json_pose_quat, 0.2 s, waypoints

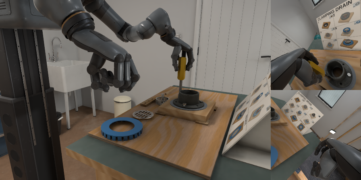R 482 -204 204, 0 0 -100, 99 16 0, 9, tips 17 29 107, 25 64 109, 6 44 75, -13 40 67. L 533 271 195, 2 -2 -100, -74 -67 -1, 33, tips 17 -22 123, 26 -72 125, 6 -72 125, -13 -40 66. Base. Camera 690 -535 319, -41 87 -27, 91 42 0
{"right": {"position": [0.482, -0.204, 0.204], "rotation": [0.002, 0.647, 0.763, 0.001], "gripper": 0.009, "thumb": [0.017, 0.029, 0.107], "index": [0.025, 0.064, 0.109], "middle": [0.006, 0.044, 0.075], "ring": [-0.013, 0.040, 0.067]}, "left": {"position": [0.533, 0.271, 0.195], "rotation": [0.002, 0.913, -0.407, 0.014], "gripper": 0.033, "thumb": [0.017, -0.022, 0.123], "index": [0.026, -0.072, 0.125], "middle": [0.006, -0.072, 0.125], "ring": [-0.013, -0.040, 0.066]}, "base": [0.000, 0.000, 0.000]}

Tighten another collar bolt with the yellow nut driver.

{"right": {"position": [0.482, -0.203, 0.204], "index": [0.026, 0.064, 0.109]}, "left": {"position": [0.532, 0.272, 0.194], "rotation": [-0.002, 0.917, -0.399, 0.009], "thumb": [0.016, -0.022, 0.123], "index": [0.026, -0.071, 0.124], "middle": [0.006, -0.072, 0.124], "ring": [-0.013, -0.041, 0.066]}}
